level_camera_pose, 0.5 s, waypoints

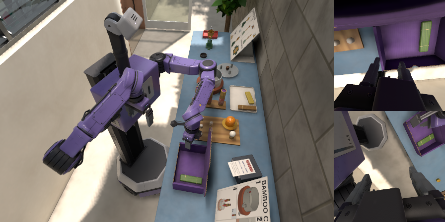R -141 668 526, 0 100 0, 84 0 -55, 94. L 83 900 536, 0 100 -1, -48 -1 -88, 45. Base. Camera 1042, -3 77 64, 100 4 0
R465667382500600500584500445094 L521725384500600499452499412045 B500500500

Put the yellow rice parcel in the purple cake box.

L534720416500600500433500426045
